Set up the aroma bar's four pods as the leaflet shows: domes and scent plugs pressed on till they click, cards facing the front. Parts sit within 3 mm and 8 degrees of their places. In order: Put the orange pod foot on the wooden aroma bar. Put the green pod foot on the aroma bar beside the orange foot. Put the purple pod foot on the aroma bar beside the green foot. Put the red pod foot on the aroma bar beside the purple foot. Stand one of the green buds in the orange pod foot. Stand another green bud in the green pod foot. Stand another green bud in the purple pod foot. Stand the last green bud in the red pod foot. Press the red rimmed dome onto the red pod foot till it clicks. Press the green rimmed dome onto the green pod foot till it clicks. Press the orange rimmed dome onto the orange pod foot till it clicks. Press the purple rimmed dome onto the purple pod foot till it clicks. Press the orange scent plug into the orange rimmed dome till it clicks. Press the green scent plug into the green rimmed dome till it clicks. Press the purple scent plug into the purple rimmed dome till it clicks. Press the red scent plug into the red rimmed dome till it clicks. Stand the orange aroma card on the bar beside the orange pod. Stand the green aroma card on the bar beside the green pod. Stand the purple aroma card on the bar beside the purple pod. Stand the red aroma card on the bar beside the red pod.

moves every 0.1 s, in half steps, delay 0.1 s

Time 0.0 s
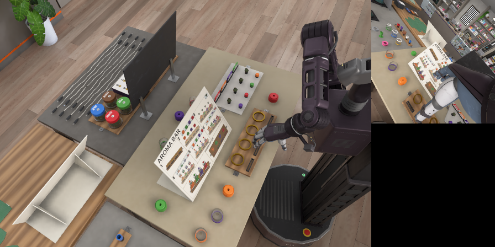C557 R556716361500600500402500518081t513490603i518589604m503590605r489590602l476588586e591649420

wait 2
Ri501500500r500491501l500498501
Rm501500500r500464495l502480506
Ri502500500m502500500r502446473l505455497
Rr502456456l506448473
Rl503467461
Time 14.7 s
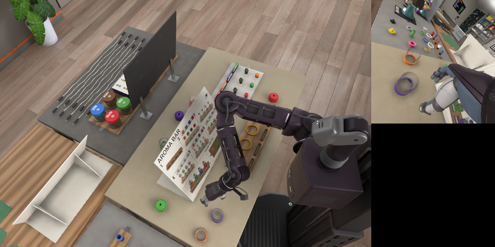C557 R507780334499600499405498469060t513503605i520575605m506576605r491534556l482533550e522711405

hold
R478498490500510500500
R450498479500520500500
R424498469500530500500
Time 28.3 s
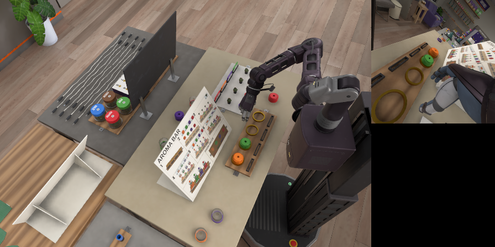C557 R555780441500600500451500413060t512503605i520575605m505576605r492534555l482533550e625723484

hold
hold
hold
R480500515500502500500
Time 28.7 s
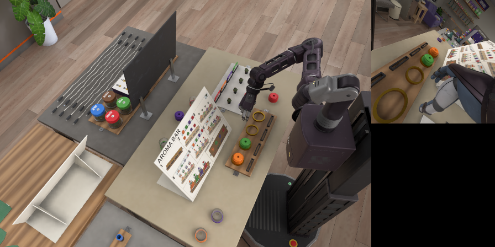C557 R555780441500600500451500413060t512503605i520575605m505576605r492534555l482533550e625723484

R460500534500504500500
R437498554500506500500
R424498563500506500500
R417498569500508500500
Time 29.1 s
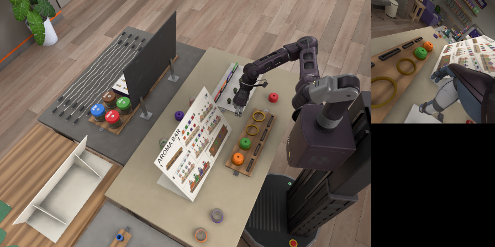C557 R546780449500600500448500414060t512503605i520575605m505576605r492534555l482533550e619722486

R415500568502508501500
R413498563502508501500
R407498556502508501500
R400498543502510501500
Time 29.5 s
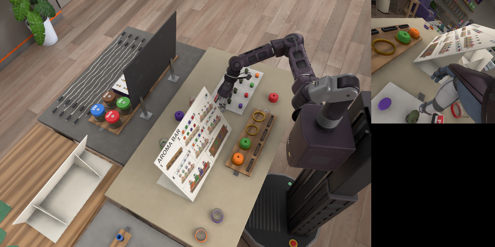C557 R528780463501600499444500417060t512503605i520575605m505576605r492534555l482533550e604719488

R395498530502510501500
R392498513502510501500
R393498496502510501500
R395498479502510501500
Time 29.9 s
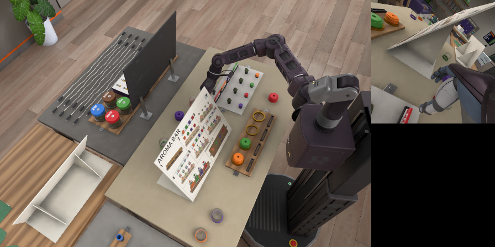C557 R506780468501600499438500421060t512503605i520575605m505576605r492534555l482533550e584717486

R395498468502508501500
R397498460501508503500
R399500457501508503500
R401508456502510501500e403496439
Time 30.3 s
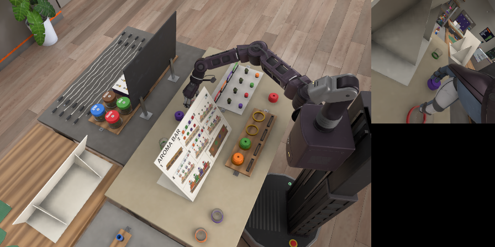C557 R484779461500600499434500425060t512503605i520575605m505576605r492534555l482533550e564718479

R410518457502508501500
R437528470504506502500
R472536485
R493524497
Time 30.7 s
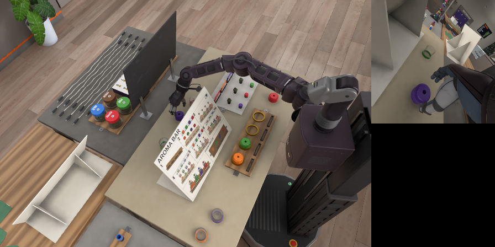C557 R468784454501600500431501428060t512503605i520575605m505576605r492534555l482533550e546720466

R499510497
R500502496
hold
hold
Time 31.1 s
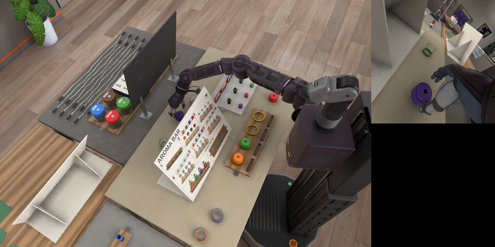C557 R468787454500600500430500428060t512503605i520575605m505576605r492534555l482533550e545723464

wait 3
R504498497
R505496498
hold
hold
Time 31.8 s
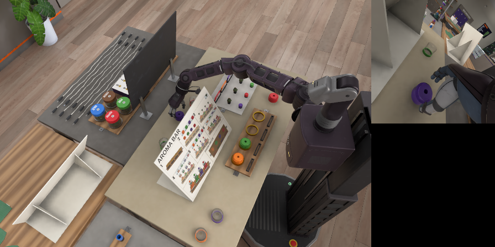C557 R468787454500600500430500428060t512503605i520575605m505576605r492534555l482533550e545723465

hold
R502514496t500504500i500498500m500498500
R504530497t501520499i499490500m500490499r500500499l500500499
R504536497t500507500i500496500m500496500r500499500l500501500
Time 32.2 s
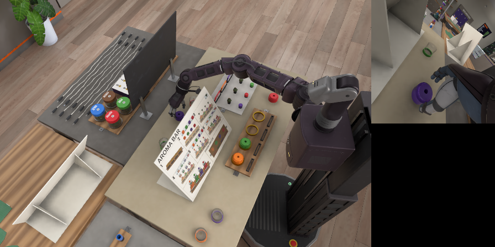C557 R468787454500600500430500428059t512503605i520575605m505575605r492534555l482533550e545723465

R502530496t502524496i499487499m500487498r500500498l500500499
R502518496t500491500i501503500m501503501r500500501l500500501
R504512497500500500500t500491500i500503500
R501512498t501511499i500494500m500495500r500500501l501500500
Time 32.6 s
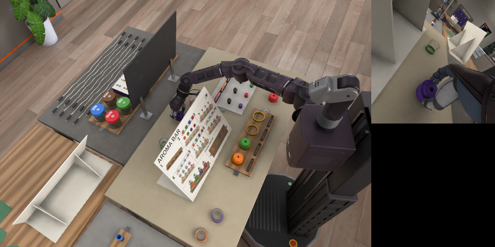C557 R468792454500600500430500428043t512513604i520569605m505569605r492534554l482533549e544727463

Rt502530493i499484498m499485496r500500498l500500498
Rt504545483i498477495m499478493
Ri498477495m500478493r500500497l500500498
Rt503536487i498480496m500482495l501500498
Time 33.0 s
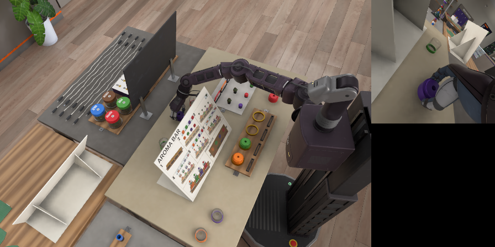C557 R468794454500600500430500428043t513513604i520568605m505568605r492534554l482533548e544728463

Rt502530491i499484497m500485496r500500498
Rt501521495i499489499m500490498r500500498l501500498
Rt501512498i499493499m500494499r500500498l500500498
Rt500507499i499496500m500497500r500500498
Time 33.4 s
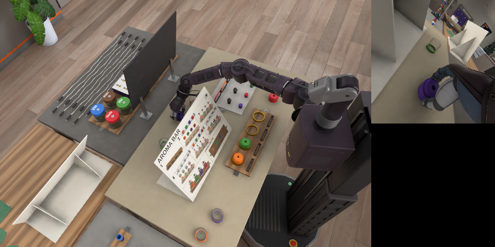C557 R468794454500600500430500428043t512513604i520569605m505569605r492534551l483533546e544728463

R503494499t500504500i500498500m500498500r500500498l500500498
R503478499r499501499l500501499
R501458498t501509499i500495500m500496499l500501500
R502436496t501517497i499492499m500492498
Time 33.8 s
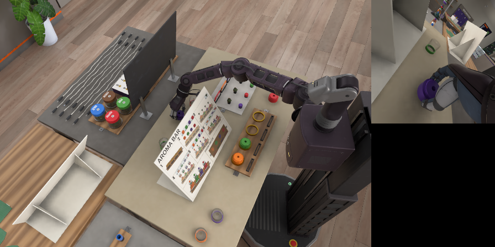C557 R468791454500600500430500428045t512511605i520569605m505569605r492534549l482534544e545727464

R502422496t502527493i499486498m500487497r500501500
R504428497t503531491i498484497m500485496r500501499l500501499
R502444496t503530492
R501470498t502526493i498485498m500486497r500501498
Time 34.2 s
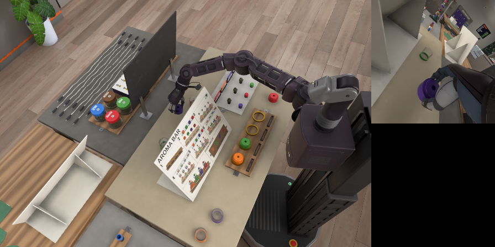C557 R469777454500600500430500428043t513513604i520568605m505568605r492535549l482535544e547719467

R501488498t502523495i499488499m500489498l500500499
Rt501518497i499491499m500492499
Rt501513498i499493499m500494499
Rt500510498i499494499m501495499
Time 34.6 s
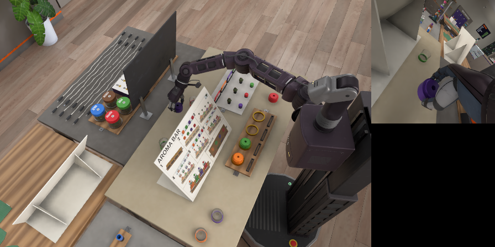C557 R468775454500600500430500428043t513513605i520569605m505569605r492536547l482535543e547717467

Rt500508499i500495499m501496499 B498498495
Rt501511499i500493500m501494499 B490491482
Rt501518497i499490499m500491498 B480482464
Rt502525495i498487499m500488498 B472475449
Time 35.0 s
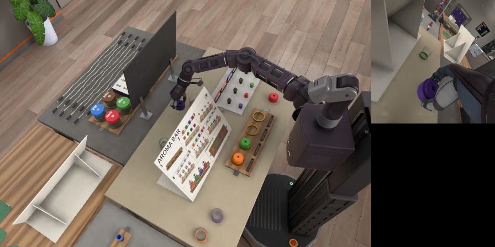C557 R473776460501600501428501431044t512512604i520568605m506569605r492536547l482535543e551717470

Rt502526494i498487498m499488497 B468471440
Rt502525494 B466470438
Rt502524495m500489498 B470474445
Rt502522495i499489498m500490498 B477480458
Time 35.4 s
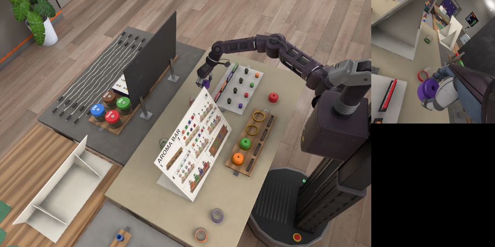C557 R509775493500600500417500444043t513512604i519568605m505568605r492536547l482535543e584717488

Rt502520496i499490499m501491498 B487489476
Rt501518497i499492499m500493499
Rt501515498
Rt500514498i499493500m500494499
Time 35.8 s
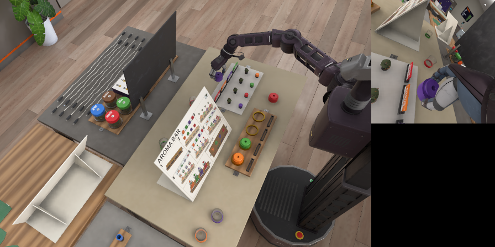C557 R522775502500600500414500449044t513512605i520568605m505568605r492536547l482535543e601717494

Rt500513498
Rt501514498
Rt501518497i499490499m500492498
Rt501520496i499489498m500491498
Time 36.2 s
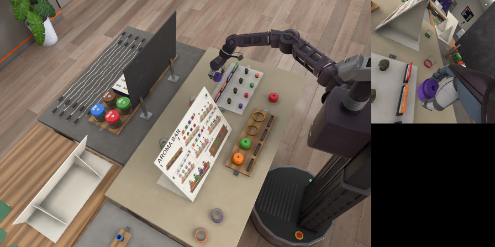C557 R521775502500600500414500449044t513512605i519569606m505568605r492536547l482535543e601717493

Rt501521496m500490498
hold
Rt501520496m501491498
R503498493t501519496i499490499m501492498
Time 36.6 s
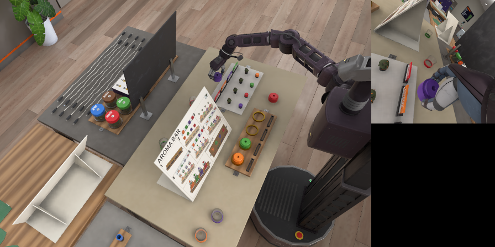C557 R521775502500600500414500449043t512512605i519568605m505568605r492536547l482535543e600717493

R512498475500498500500t501518497
R522500453500496500500i499491499
R536500428500492500500m500492499
R544502410500490500500
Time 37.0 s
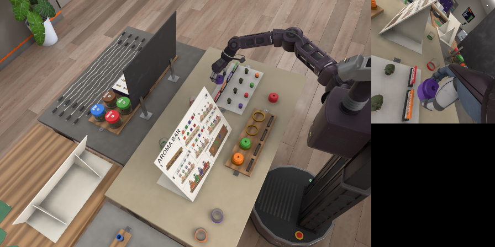C557 R524775496500600500415500448044t512512604i520568605m506568605r492536547l482535543e604716495

R547502401500490500500e544474514
R548502399500490500500e535474510
R548502399498490499500e526474506
R550502400498490499500
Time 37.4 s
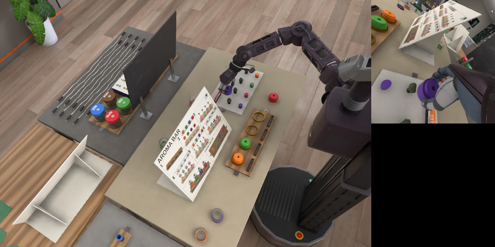C557 R534776476500600501419500442044t512512604i520568605m506568605r492536547l482535543e613711498

R549504401498490499500e516488503
R549504401500490500500t502517497e510496502
R547504401500490500500e504504502
R547502401498490499500e496504500
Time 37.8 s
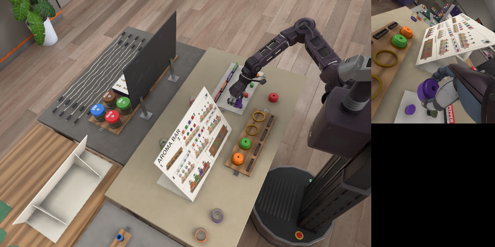C557 R544777456500600501423500436044t513512604i520568605m506568605r492536547l482535543e616708499

R548502399498490499500
R547506401500490500500
R545516404500490500500
R542526411498490499500
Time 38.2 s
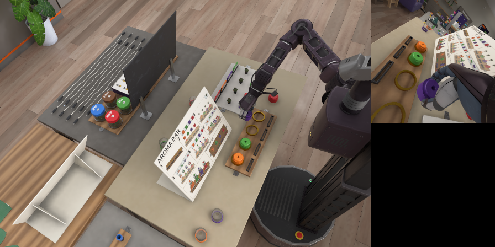C557 R554778437500600501428500431044t513512604i520568605m506568605r492536547l482535543e613708498

R528534440
R515536469
R505526489
hold
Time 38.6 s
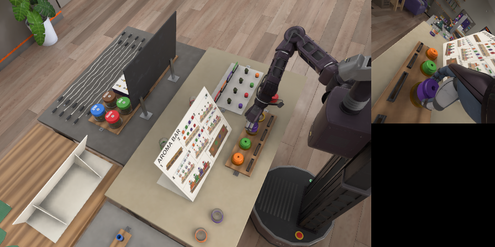C557 R560785426500600500430500428044t513512604i520568605m506568605r492536547l482535543e608716497

R501502498
hold
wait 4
R498500499
hold
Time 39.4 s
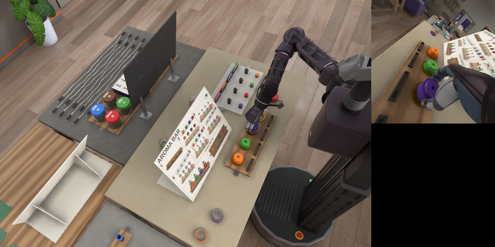C557 R560786426500600500430500428044t513512604i520568605m506568605r492536547l482535543e607717497

hold
hold
R501504498
R501510498502500501500
R501514498
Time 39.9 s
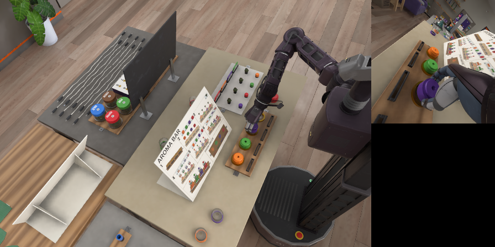C557 R559787426500600500430500428044t513512604i520568605m506568605r492536547l482535543e607718497

R501514498t500517497
R501514498
R501514498
R501510498
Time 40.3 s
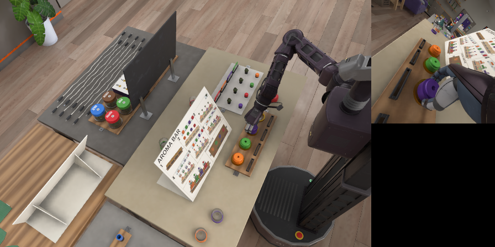C557 R560790427500600500430500428044t512512604i520568605m506568605r492536547l482535543e607720496

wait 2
Rt501513498i500493500m500494499
Rt500504500i500498500m500498500
Rt500499500i500501500m500501500
Rt500497500i499503500m500503500
Rt500495500i499505500m500505500
hold
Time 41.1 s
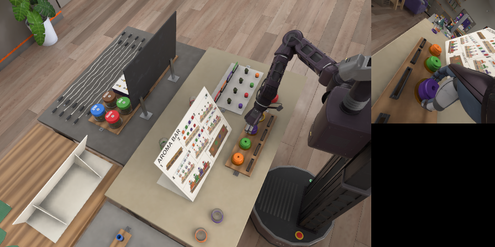C557 R560791427500600500430500428047t512510605i520570605m506570606r492536547l482535543e607721496

Ri500501500m500502500r500500501l500500501
Rr500497503l500499503
R499496497m500499500r500498505l501498504
R499474497r500499503l501499504
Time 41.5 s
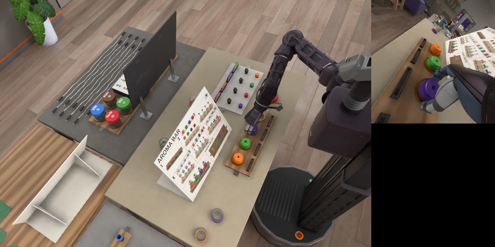C557 R560791427500600500430500429055t512506605i519573605m506574606r492534549l482534545e607721496

R505450503t500497500i500503500m500502500r500500502l500500503
R524442529r500500502l500500502
R545450559
R561470582r500500502l500500501
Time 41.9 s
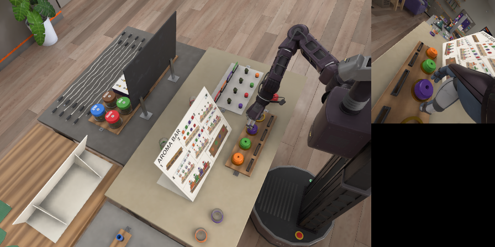C557 R562781431500600500430500429059t512504605i519575605m506575606r492534553l482533548e611715498

R568488590r500500502l500500501e650508520
R571498593e655526504
R573502594e651532489
R570502595r500500501l501500501
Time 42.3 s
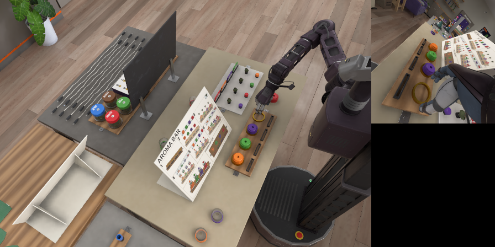C557 R576779450499600500430499429060t512503605i519576605m506575606r492534555l482533549e640714502

R571502593
R571508593
R566520586
R546532562
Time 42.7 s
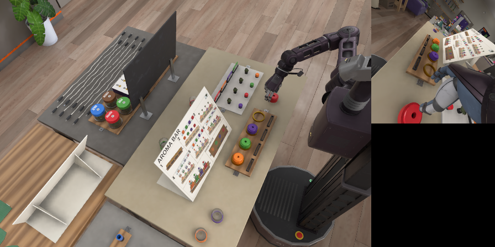C557 R590780469499600500430499429060t512503605i519576605m506575606r492534556l482533550e666720497

R525540536
R508530515
R500514504501500498500
hold
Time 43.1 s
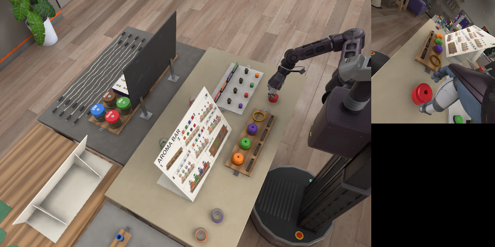C557 R595786476499600500430500428060t512503605i519576605m506575606r492534556l482533550e672722494

R501500498
hold
hold
hold
R498516499t501504500i500498500m500498499
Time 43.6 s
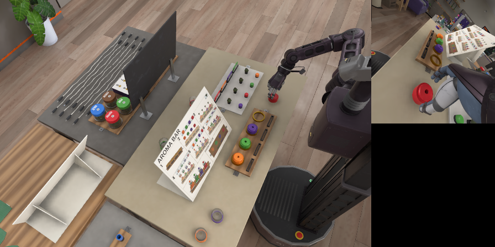C557 R595786477500600500430500428060t512503605i519576605m506575606r492534556l482533550e672722494

R496530498t501520499i500490500m500490498r500500498l500500498
R496536498t501507500i500496500m500496499r500500499l500500499
R498532499t501523496i500487499m499488498r500500498l500500498
R499520497t500491500i500503500m500503501r500500501l500500501
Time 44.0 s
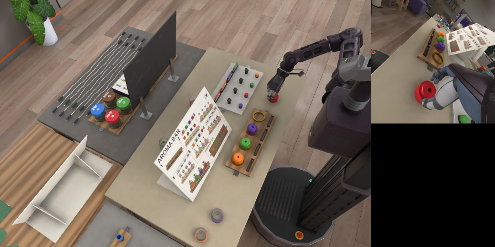C557 R595791477500600500430500428041t513515604i519569605m506569604r492534554l482533549e669721495

R501514498t500505500i500498500m500498501
Rt501509499i500497500m500496500r500501500l500500501
Rt501512499r500501498l500500499
Rt501512498i500494499m500494499l500500498
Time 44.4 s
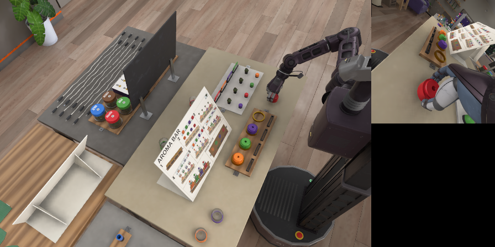C557 R595794477500600500430500428045t513512605i520570605m505570605r492534555l482533550e668721496

Rt501513498m500493499r500500498
Rt501514498i499493500m500492499l500500498
Rt501515498i499492500m500491499r500500499
Rt501517497r500500499
R495486497t501518497i499491499m500490498r500500499l500501499
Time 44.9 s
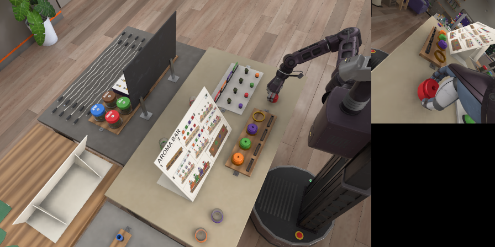C557 R595794477500600500430500428044t513513604i520569605m505570605r492534552l482533547e668721496

R487464494t501519496r500501498l500501499
R464450487t501520496i499490499m500490498l500501498
R433448477t502522495m500489497
R413454464t502523495i499489499r500500498
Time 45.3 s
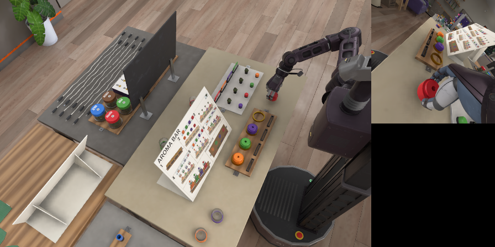C557 R592788475500600500430500429043t513513604i520569605m505569605r492535550l482534546e668721496

R409460448t502524494m500488497l500500499
R425464429r499501498l500500499
R449466412t501522495i499490499m500489498l500501498
R470484404t501519496i499491499m500490498r500501499
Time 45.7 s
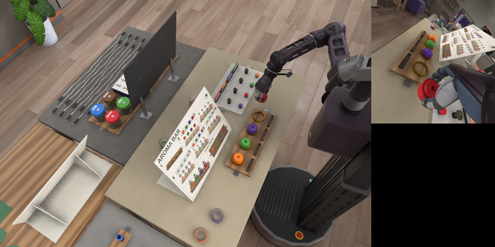C557 R575780465501600500430501428043t513513604i520569605m505569605r492535548l482534544e650717501

R483514406t500517497i499492499m500491498
R492536428t500515497i499493499m500492498r500500499
R497546459t500513498i499494500m501493499
R501538485
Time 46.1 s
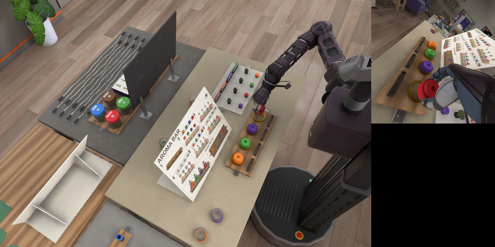C557 R571781448500600501430501428043t513513605i520569605m505569605r492536547l481535543e636716503

R502520496t500515498i499493500
Rt500520496i499491499m500490498
R501500498t501522496i499490499m500489498
hold
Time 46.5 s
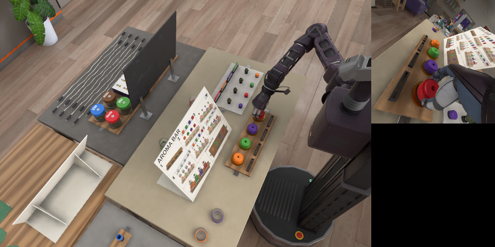C557 R571786446500600500430500428044t513513605i520569606m506569605r491536547l481535543e634719502

Rt502521496
Rt501519496i499491499m500490498
Rt501518496i499492499
Rt501517497m500491498
R499500497
R499504497502500496500
R499510497501500494500
